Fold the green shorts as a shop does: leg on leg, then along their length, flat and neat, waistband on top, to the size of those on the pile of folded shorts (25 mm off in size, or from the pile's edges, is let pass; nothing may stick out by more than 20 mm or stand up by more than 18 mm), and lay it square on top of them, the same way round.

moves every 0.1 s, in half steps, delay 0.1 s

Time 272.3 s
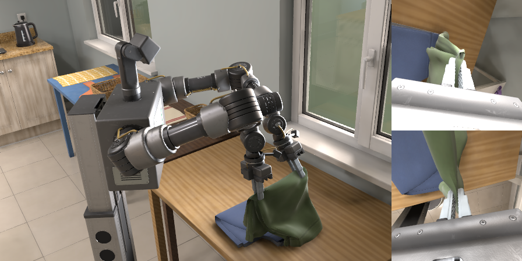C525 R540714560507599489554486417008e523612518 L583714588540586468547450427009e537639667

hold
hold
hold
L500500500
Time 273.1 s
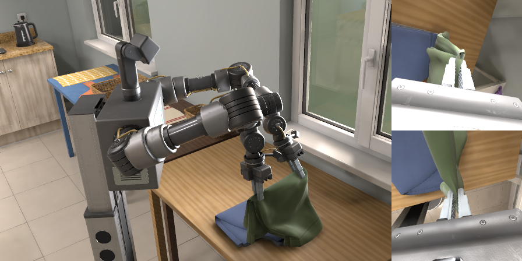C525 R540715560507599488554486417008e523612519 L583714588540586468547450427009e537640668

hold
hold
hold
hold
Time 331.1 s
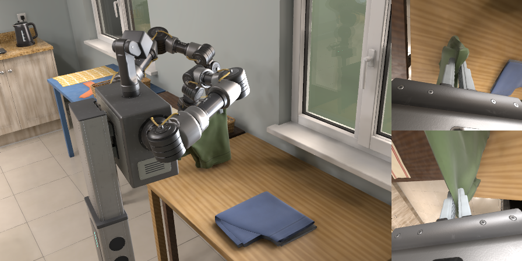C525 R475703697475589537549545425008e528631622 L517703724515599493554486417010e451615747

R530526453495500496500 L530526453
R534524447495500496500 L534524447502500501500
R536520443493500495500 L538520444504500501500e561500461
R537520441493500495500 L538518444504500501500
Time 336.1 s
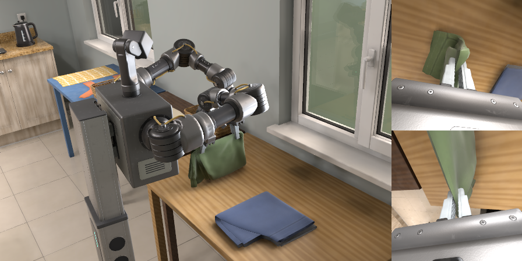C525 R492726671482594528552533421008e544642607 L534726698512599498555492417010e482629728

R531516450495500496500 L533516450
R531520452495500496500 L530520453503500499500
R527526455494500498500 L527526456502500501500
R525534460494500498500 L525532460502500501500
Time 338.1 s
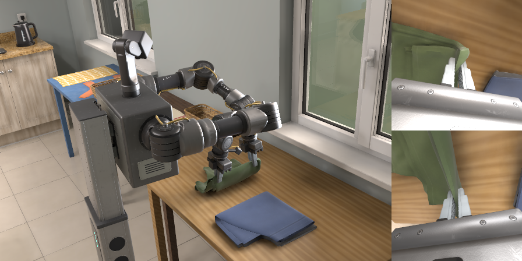C525 R508751646491599514554517418008e552656595 L550750673512599498555492417010e499650704

R521538465493500495500 L523538466
R521538465493500495500 L521538467497500497500
R521538465493500495500 L521536465497500497500
R521536467493500495500 L522534468497500497500
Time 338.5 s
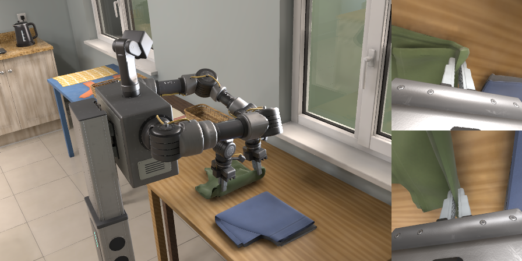C525 R512757640493599510554512417008e552659593 L554757667513599495555489417010e501655699

R517528472495500496500 L519528473497500497500
R515520478495500496500 L514520480
R507512488 L507512488
R502506494
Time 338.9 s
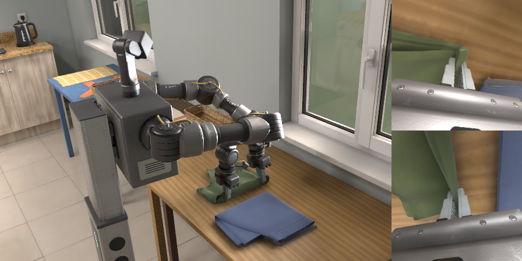C525 R515763635496600507555508417008e553662591 L558763662515599494555487417010e502661693

hold
hold
R501502498500500500514 L502502501498500499512
hold
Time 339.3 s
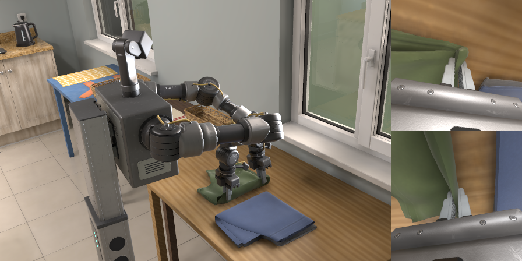C525 R516764634496600506555507417010e553663590 L558763662515599493555486417010e502662692

hold
hold
L498500499
hold
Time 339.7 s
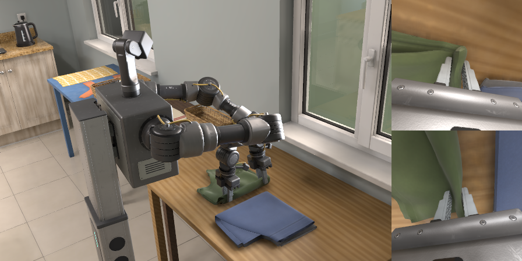C525 R516764634496600506555507417022e553663590 L558764661515599493554486417022e502662693

hold
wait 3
R505498491 L505500491
R511498481 L511498481
R519494471 L520496469
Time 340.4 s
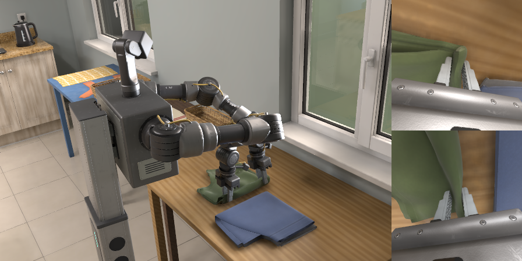C525 R516764633496600506555507417022e553663590 L558764661515599493555486417022e502662692

R521490465 L523490466
R517482470498500499500e513474477 L519482471
R512472479496502499500 L511472481499500497500
R508460490495500496500 L508460490497500497500e500466506
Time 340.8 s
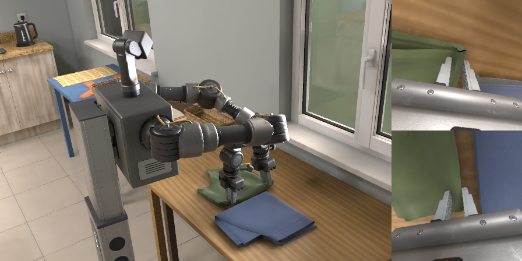C525 R520761627496600506555507417022e556658584 L562761655515599493554486417022e504661685

R504454495495500496500 L504452495495500496500
R499454502 L499452502
R495458507496500499500 L493458506
R487462517496500499500 L489462517
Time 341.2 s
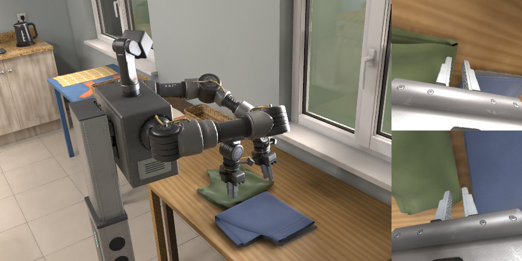C525 R521753626498600503555504416022e556651586 L563753654517598491554483418022e504654689

R484466526496500499500 L484464526
R477470534496500499500 L477470534
R475472538 L475472538
R477478534 L479478533
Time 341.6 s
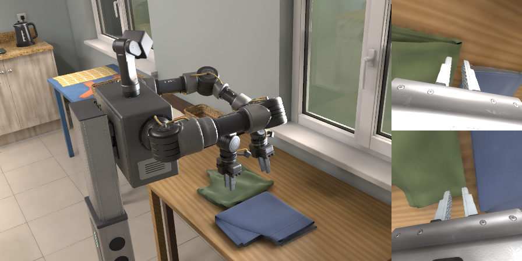C525 R518747630499600501555501416022e554647591 L560747658517598491554483418022e502649695

R482486525498500499500 L484484526
R491492514 L489494513
hold
hold
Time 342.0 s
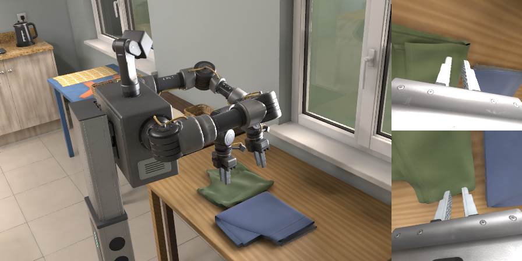C525 R514743636500600500555500416022e551645597 L556743664517598491554483418022e500646702

hold
hold
B500500501
B500500510
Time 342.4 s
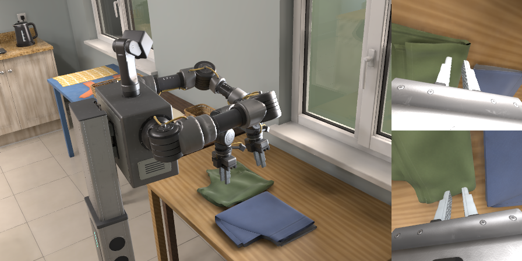C525 R514743636500600500555500416022e551645597 L557743663517598491554483418022e500646702

B500500527
R497500503 B500500545
L498498506 B500500557
B500500563
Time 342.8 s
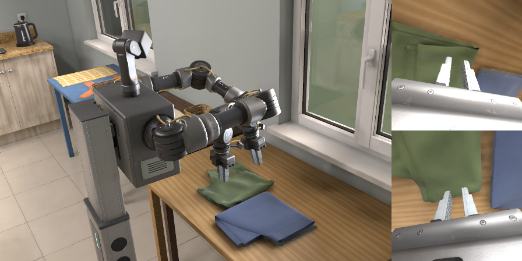C525 R511743644500600500562500422022e550645612 L550744675518598493562483423022e488646710

R499500502 L497498503 B500500563
B500500556
L501500498 B500500543
B500500525
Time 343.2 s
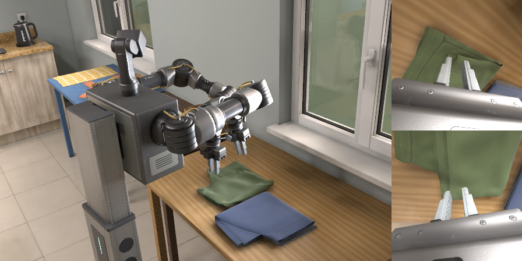C525 R503744658500600500574500433022e548645629 L537743695519598495573483434022e472646718

R503500497 L503500497
L504500495
hold
hold
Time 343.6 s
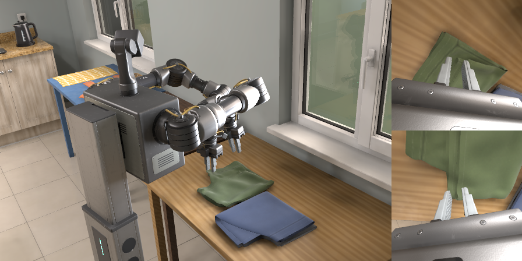C525 R500744661500600500577500436022e546645635 L533743700519598496576483437022e467646720

hold
hold
hold
hold
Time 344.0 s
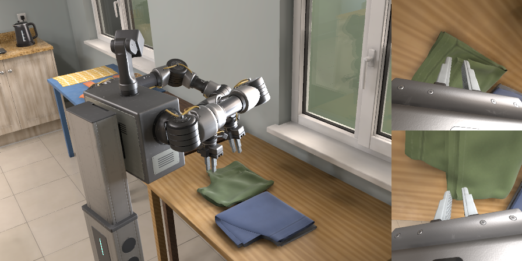C525 R500744661500600500577500436022e547645635 L533743700519598496576483437022e468646719

hold
hold
hold
hold
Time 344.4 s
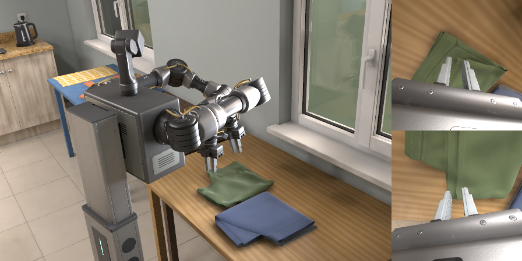C525 R501744661500600500577500436022e547645634 L533743700519598496576483437022e468646719

hold
R494506498498504499540 L501506492499506502540
R489514496497510497540 L501514481501510504540
R483522494497516497540 L500522470502516507540
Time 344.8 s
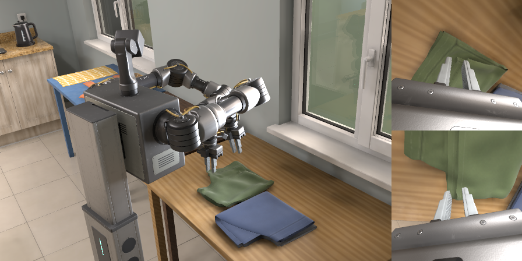C525 R500744661500600499576499435030e546645635 L533744699518598495574483435023e468647719

R482526491495520496527 L500524466501518509534
R480528491495520496500 L501526462501522509500
R480528491496520494500 L500526464501522509500
R477528492496520494500 L500526464501522509500
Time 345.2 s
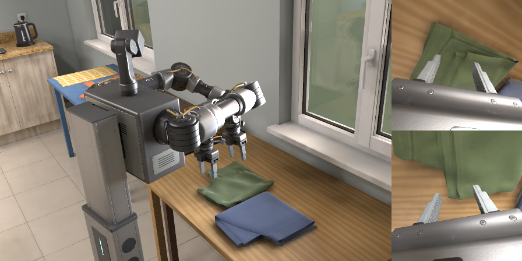C525 R496750659503600496565495425064e541651639 L533750691511599494565488425064e474650711

R479528492495520496500 L500526466501520509500
R482524491495518496500 L501522468502518507500
R486520493495514496500 L501516475501514504500
L501510485501508504500
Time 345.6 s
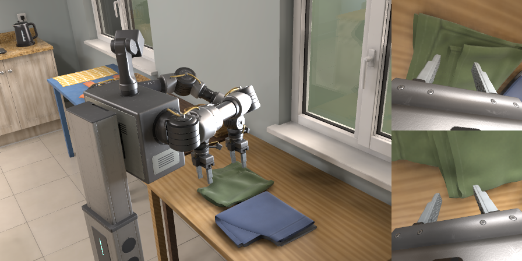C525 R493755658505600492556490417064e537656643 L534754685505600494556492417064e478653704

R494504498 L498504493499504502500
hold
hold
R500500500
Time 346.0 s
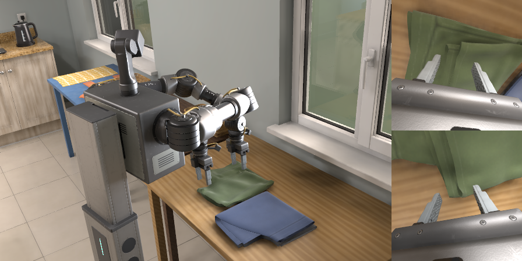C525 R492755657506599491555489417064e536656643 L533755684504600493554492416064e478654702

R500504500 L500504500
R500510500 L500510500e497516501
R500518500 L500518500e500528500
R500526500502502501500 L502524501e501534496
R500530500 L500528500502500501500
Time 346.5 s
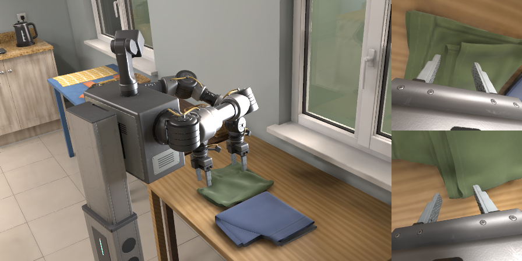C525 R492758657506599491555490417064e536659643 L533757684504600493554492416064e478658702

R501530498 L501528498
R501530498 L499528497
R501530498502500501500 L501526498
R500528500 L500526500e501526492
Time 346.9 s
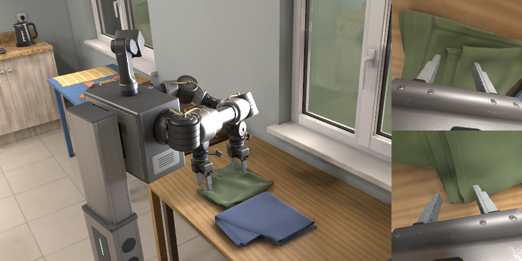C525 R492764657505600492554490416064e536664642 L533762684504600494554493416064e478662700

R500522500 L500522500e498530495
R500516500 L500516500
hold
hold
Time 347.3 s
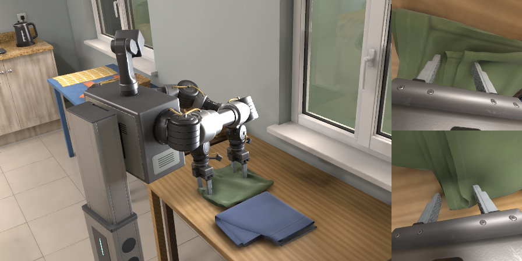C525 R492767657505600493554491416064e536666642 L534766684504600494555493416064e478666699

R500504500
hold
R501504498500500500472 L500502500500500500490
R504504495498500499500 L504500495500500500490
R509502488496500499500 L508500490498500499490
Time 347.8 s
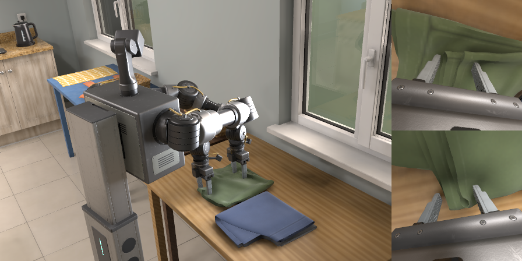C525 R492768657505600493554492416058e536666642 L534766684504600494554493416058e478666699

R511502483495500496500 L510500484498500499490
R510502484495500496500 L510500484498500499490
R508502490 L506500489498500499491
hold
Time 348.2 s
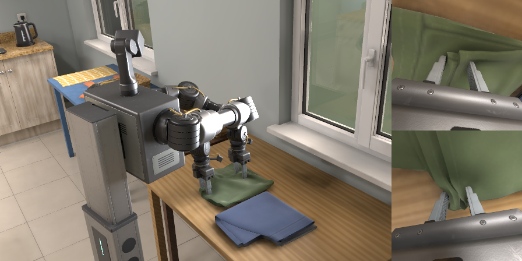C525 R493768655506599491554489417036e536666642 L535766682505600493554492416044e479667697

R504502495
hold
hold
hold
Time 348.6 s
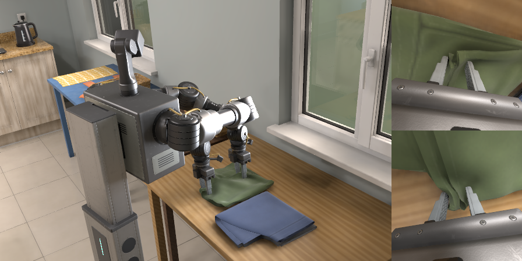C525 R494768655506599490554489417036e536666641 L535766681505600492554491417036e479667697

hold
R503502497498500499464 L503500499500500500464
R507500492 L505500493
R509500486496500499500 L509500488
R510498484 L511498483498500499500
R509500486 L510498484
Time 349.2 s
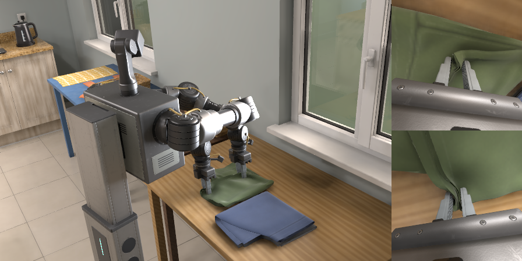C525 R495767653507599489554487417009e537666641 L536766680505600492554491416011e480667695

R509504488498500499500 L507500492
hold
hold
hold
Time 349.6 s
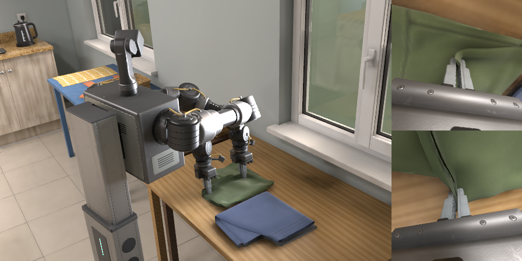C525 R496766651507599488554486417006e538665640 L537765678505600491554490417006e480667694

R501500498 L502492501497500497500
R503492499 L501482503494500493500
R499480502 L497474508488500491500
R496472505 L494470511486500491500
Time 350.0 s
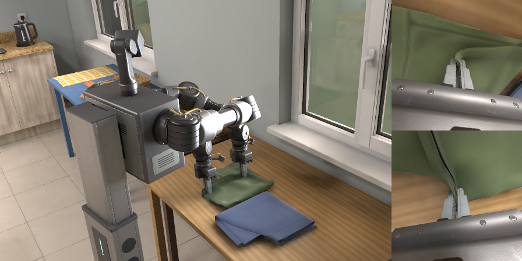C525 R496765651507599488554487417006e538664640 L537763678507599489554487417006e478665700

R493474508e492476510 L491476512484500490500
R494482511499500497500e490482511 L491488512483500489500
R493492512e484488513 L491498514483500489500
R492496516496500499500 L492500516483500489500
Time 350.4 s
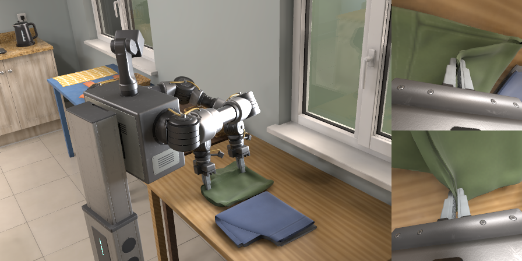C525 R495761652508599488554486417006e537661642 L536760680513597480553476418006e474664709

R488500521496500499500 L492500516483500489500
R485500524496500499500 L489498517483500489500
R483500528497500497500 L489500519484500490500
R485500531 L489500519484500490500
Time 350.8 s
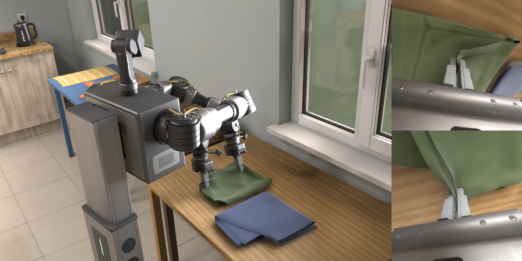C525 R493761657509599486554483417006e532660646 L534759684521593468550462422006e465667721

R486500527499500497500 L492500516486500491500
R490500522498500499500 L493500512489500494500
R493500512 L497500508
hold
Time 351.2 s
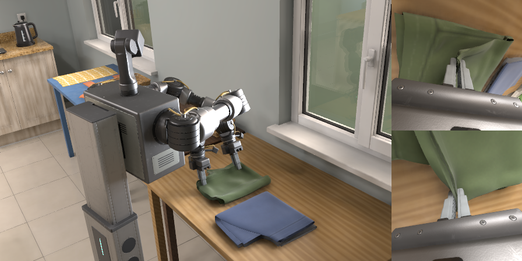C525 R490761662510598484554481418006e527660648 L532760687525589461548454426006e460669726

L500500500
hold
hold
hold
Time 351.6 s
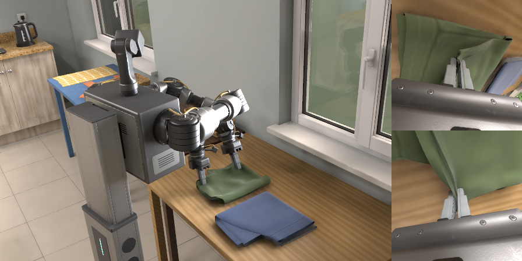C525 R490761662510598484554481418006e527660648 L533760687525589461548454426006e460669726

hold
hold
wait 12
R497502501498500499500 L499502502497500497500
R496506505497500497500 L499504504493500495500
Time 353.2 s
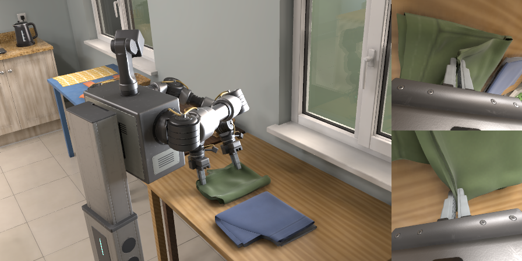C525 R490761662510598484554481418006e527660648 L532760687525589461548454426006e460669726

R494510511 L495506507491500495500
R493510512497500497500 L495506509489500494500
R493510512496500499500 L497506509490500492500
R494510511496500499500 L497506509490498492500
